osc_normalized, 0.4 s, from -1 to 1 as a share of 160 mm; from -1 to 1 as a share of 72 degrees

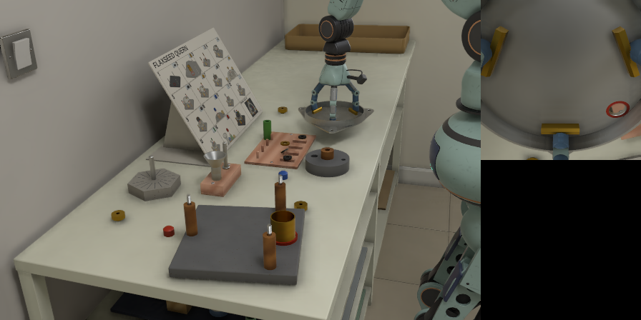R 396 -224 71, 0 0 -100, 79 62 0, 125, tips 0 -71 147, 61 35 147, -61 35 147. Base. Camera 88 1356 647, 33 -85 -41, -94 -34 -5

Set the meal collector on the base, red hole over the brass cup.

[-0.021, 0.395, 0.077, 0.001, -0.001, 0.231, -0.55, 0.000, 0.000, 0.000, 0.000, 0.000, 0.000, 0.000, 0.000, 0.000, 0.000, 0.000, 0.000]
